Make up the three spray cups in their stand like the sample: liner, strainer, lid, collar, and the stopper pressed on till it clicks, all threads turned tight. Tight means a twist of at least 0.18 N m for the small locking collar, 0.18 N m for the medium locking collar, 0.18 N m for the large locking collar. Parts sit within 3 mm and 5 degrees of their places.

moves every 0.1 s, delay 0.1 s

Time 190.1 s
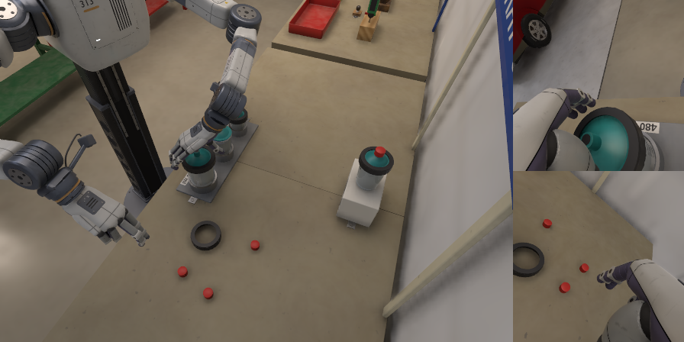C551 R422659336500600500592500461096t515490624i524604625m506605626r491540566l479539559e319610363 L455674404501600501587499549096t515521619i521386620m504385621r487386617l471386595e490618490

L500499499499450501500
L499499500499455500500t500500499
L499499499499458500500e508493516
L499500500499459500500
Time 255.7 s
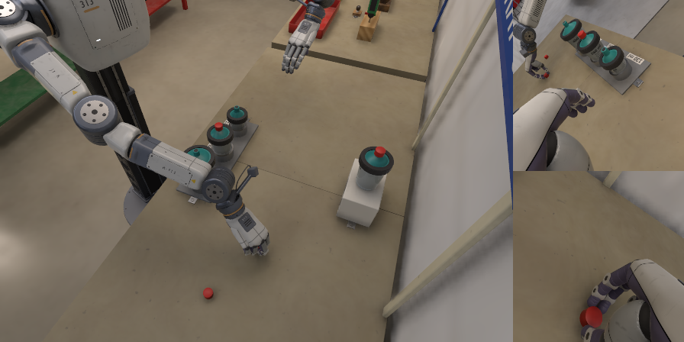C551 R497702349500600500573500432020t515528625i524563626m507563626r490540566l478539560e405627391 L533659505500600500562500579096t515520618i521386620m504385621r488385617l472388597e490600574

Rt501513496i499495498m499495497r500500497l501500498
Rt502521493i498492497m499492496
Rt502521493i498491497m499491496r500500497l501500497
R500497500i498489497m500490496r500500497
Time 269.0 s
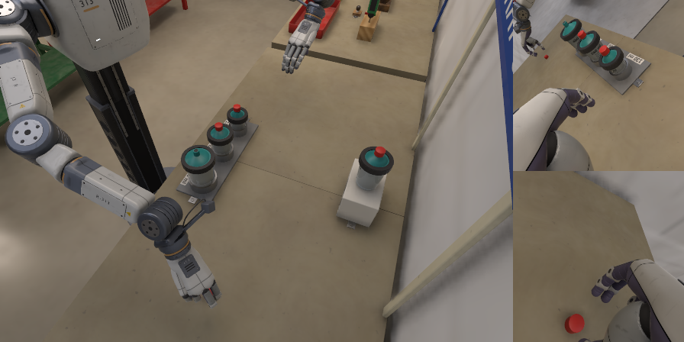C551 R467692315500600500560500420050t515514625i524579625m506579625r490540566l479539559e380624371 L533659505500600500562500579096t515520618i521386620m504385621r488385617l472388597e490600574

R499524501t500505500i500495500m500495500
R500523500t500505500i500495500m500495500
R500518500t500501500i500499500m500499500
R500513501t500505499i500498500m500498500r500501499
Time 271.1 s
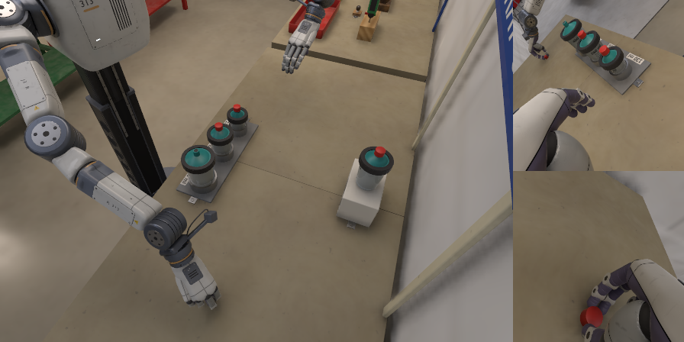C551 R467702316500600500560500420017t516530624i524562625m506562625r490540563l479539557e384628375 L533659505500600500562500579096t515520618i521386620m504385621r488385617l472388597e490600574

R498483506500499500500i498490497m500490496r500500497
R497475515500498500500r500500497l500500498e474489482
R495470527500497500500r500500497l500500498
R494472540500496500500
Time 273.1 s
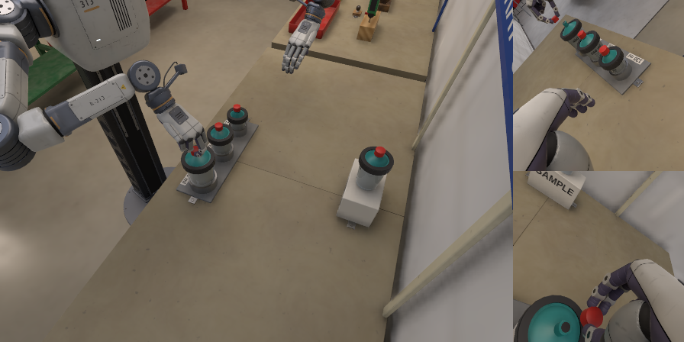C551 R455657401501600500583499445017t515530624i524562625m506562625r490543556l478542551e367617364 L533659505500600500562500579096t515520618i521386620m504385621r488385617l472388597e490600574

R499500510500499501500
hold
hold
hold
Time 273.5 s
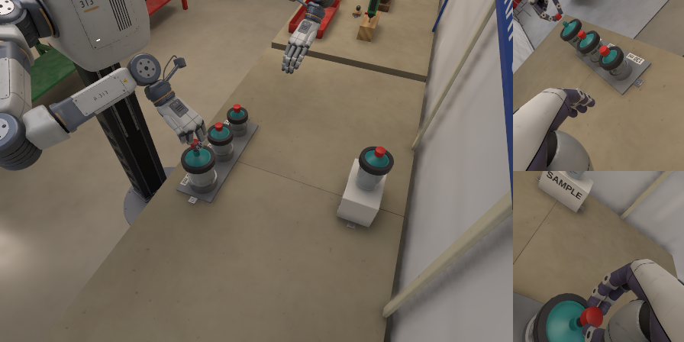C551 R455657403500600500584500446017t515530624i524562625m506562625r490543556l478542551e369617364 L533659505500600500562500579096t515520618i521386620m504385621r488385617l472388597e490600574

R500500500
hold
R499502501
R499504501
R499506501
R500506500
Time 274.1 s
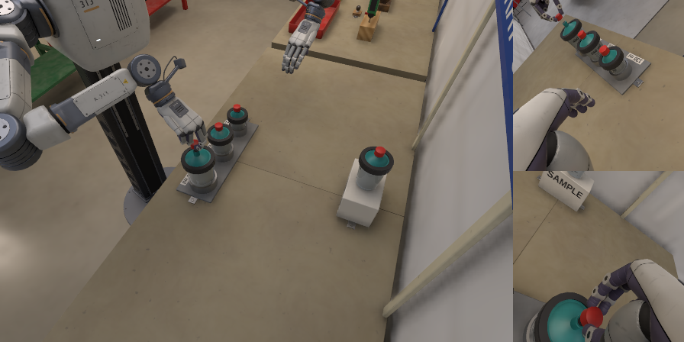C551 R454658404500600499584500446017t515530624i524562625m506562625r490543556l478542551e369618364 L533659505500600500562500579096t515520618i521386620m504385621r488385617l472388597e490600574

R500506500
R500506500
R500506500
R500506500
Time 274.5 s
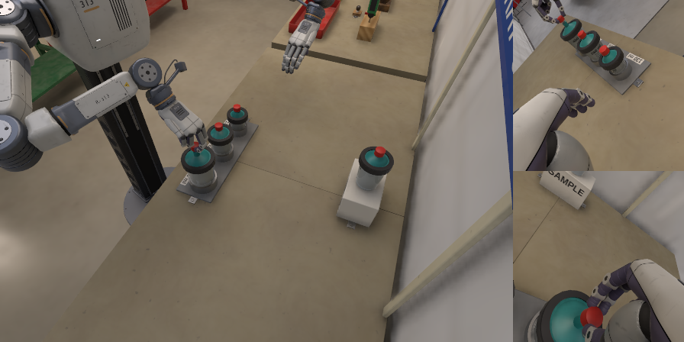C551 R454661404500600500584500446017t515530624i524562625m506562625r490543556l478542551e369619365 L533659505500600500562500579096t515520618i521386620m504385621r488385617l472388597e490600574

R500506500
R500506500
R500506500
R500507500
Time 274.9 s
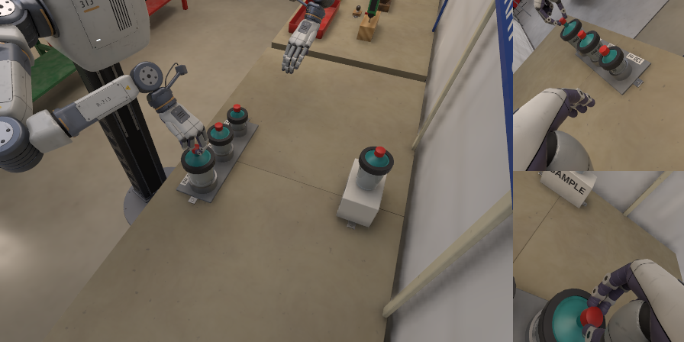C551 R454663404500600500584500446017t515530624i524562625m506562625r490543556l478542551e368620365 L533659505500600500562500579096t515520618i521386620m504385621r488385617l472388597e490600574

R500507500
R500506500
hold
hold
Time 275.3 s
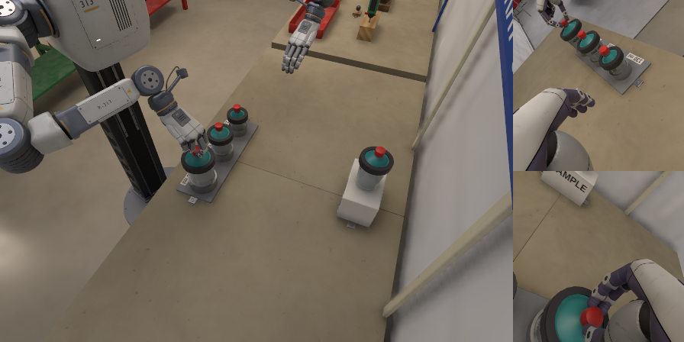C551 R454665404500600500584500446017t515530624i524562625m506562625r490543556l478542551e368621365 L533659505500600500562500579096t515520618i521386620m504385621r488385617l472388597e490600574

R500500500
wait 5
Rt500510498i499495499m500495499
R500500500t500501500i500499500m500499500
Rt500498500i500502500m500502500
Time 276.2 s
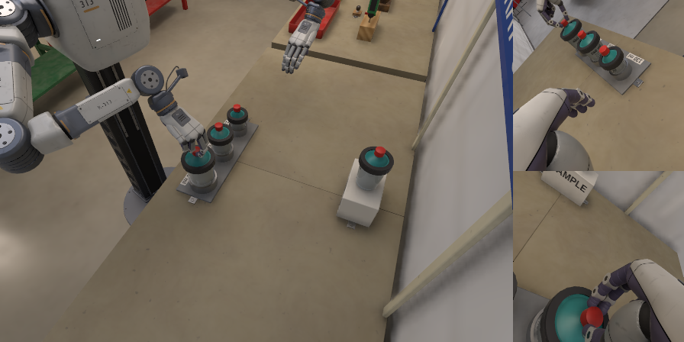C551 R454665404500600500584500446019t515528624i524563625m506562626r490543556l478542551e368621365 L533659505500600500562500579096t515520618i521386620m504385621r488385617l472388597e490600574

R500499500t500496500i500504500m500504500
R500497500t500494500i500508500m500509500r500499502l500499501
R500493500t500494500i500507500r500497504l501498505
R500490499t500497500r500499505l500499504
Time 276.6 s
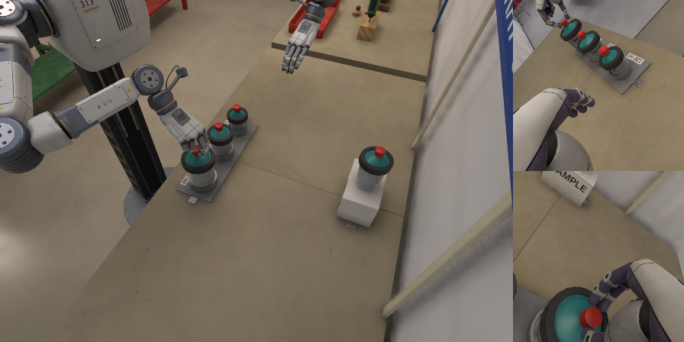C551 R454664404500600500584500446032t515523624i524570625m506570626r490542558l478541552e368621365 L533659505500600500562500579096t515520618i521386620m504385621r488385617l472388597e490600574

R500488499r500499503l501498504
Rr500500502l500499504
R500497500r500500502l501499504
Rr500500502
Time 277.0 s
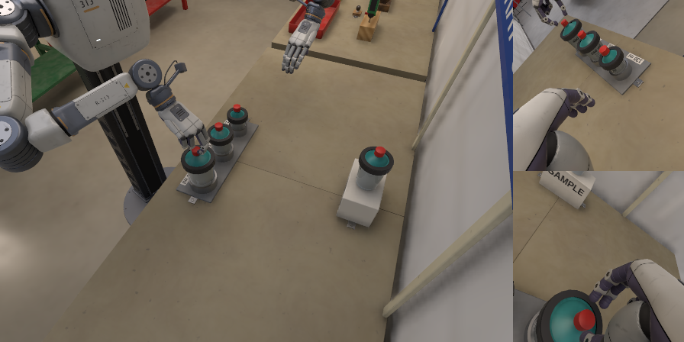C551 R454661403500600500584500446035t515522624i524571625m506572626r490541562l478539558e368620365 L533659505500600500562500579096t515520618i521386620m504385621r488385617l472388597e490600574

Rr500500502
Rr500500502l500500501
R500500500500500499500t500505500i500496500m500494500r500499503
R500500500501500499500
Rt500505500i500495500m500494500
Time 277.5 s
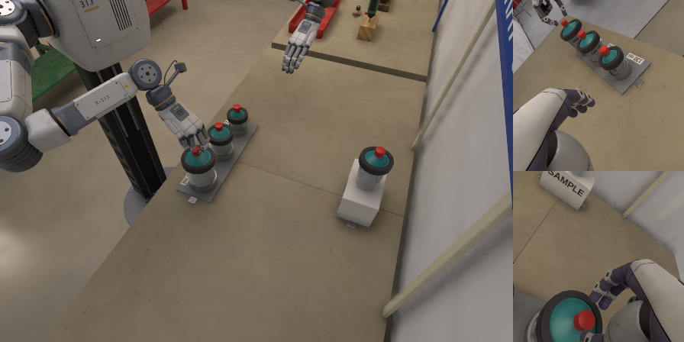C551 R454660404501600500584500446027t515525624i524568625m506567626r490540566l479539560e368620365 L533659505500600500562500579096t515520618i521386620m504385621r488385617l472388597e490600574

Rt500504500i500495500m500494500
Rt500504500i500495500m500494500
Rt500504500i500495500m500494500
R500501500t500504500i500495500m500494500
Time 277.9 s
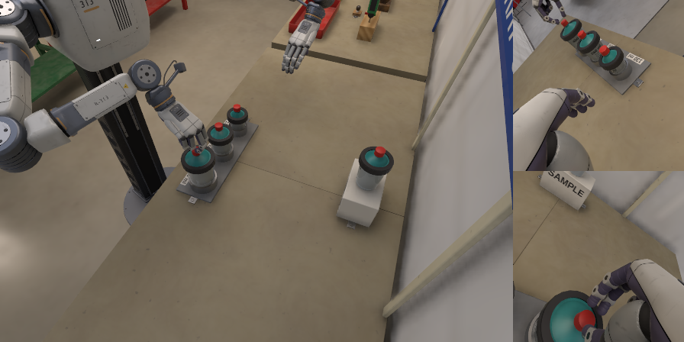C551 R454660403501600500584500446015t515531624i524562625m506559626r490540566l479539560e368620365 L533659505500600500562500579096t515520618i521386620m504385621r488385617l472388597e490600574

R500503500t500504500i500495500
R500505500t500504500i500495500
R500505500t500504500
R500505500t500501499i500499499m500499499
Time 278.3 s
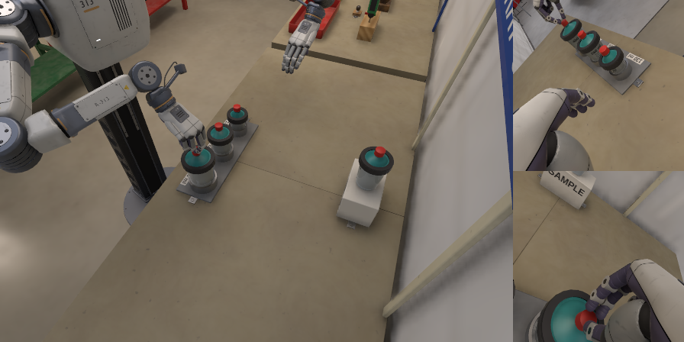C551 R454662403501600500584500446006t515535624i524556625m506555625r490540566l479539560e368620365 L533659505500600500562500579096t515520618i521386620m504385621r488385617l472388597e490600574

R499506500t501507498i499496499m500497499r500500499l500500499
R499507500t501512496i499494498m500493497r500500497l501500497
R499509500t500506498i499497499m500496499
R500511499r500500497
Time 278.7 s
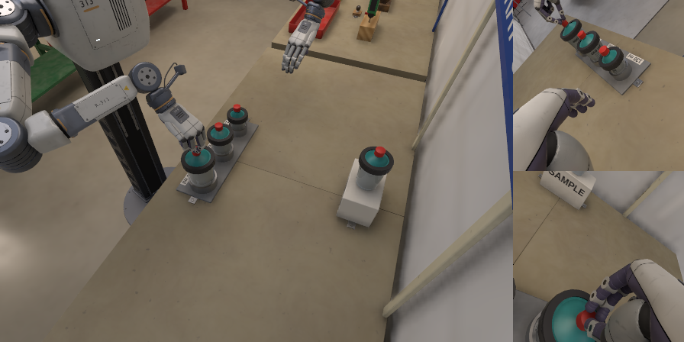C551 R454662404501600500584499446001t515537623i524557625m506550623r490540564l479539557e367621365 L532658505500600499562500579096t515520618i521386620m504385621r488385617l472388597e490600574

R500512499r500501498l500501499
R499514499t501505499l500501499
R499516499
R499518499
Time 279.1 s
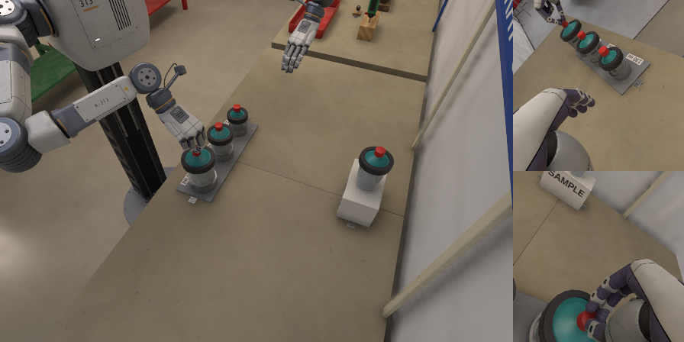C551 R455662404502600500584498446002t514537623i523556625m506550623r490541562l479540556e367621365 L532658505500600499562500579096t515520618i521386620m504385621r488385617l472388597e490600574

R499520499
R502502498500500500500
Rt502505499
Rt502506499
